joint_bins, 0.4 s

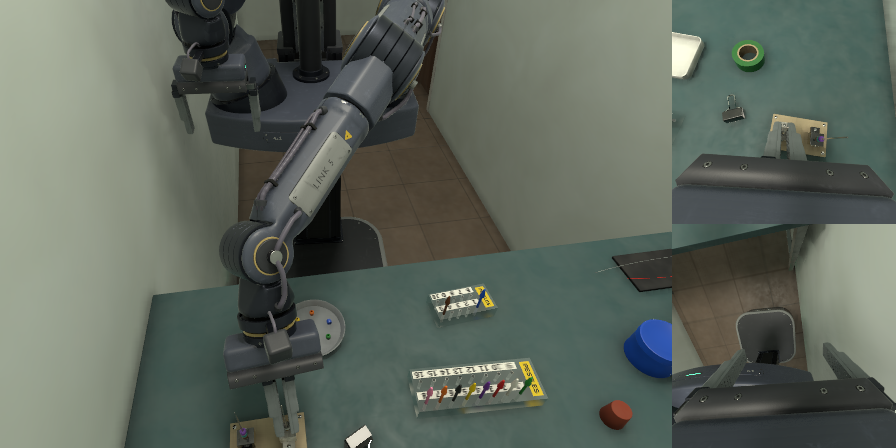R joints 88 -57 79 139 44 58 -39, 261 -165 187, 0 0 -100, 0 -100 0, 110. L joints -20 89 12 34 -67 48 -116, 741 -54 52, 57 9 -82, 17 -99 1, 7. Torso joints 554. Camera 936 -3 599, -70 5 -71, 7 100 0

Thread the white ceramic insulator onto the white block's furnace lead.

128 128 128 128 128 128 128 255 128 131 128 125 128 127 128 51 128
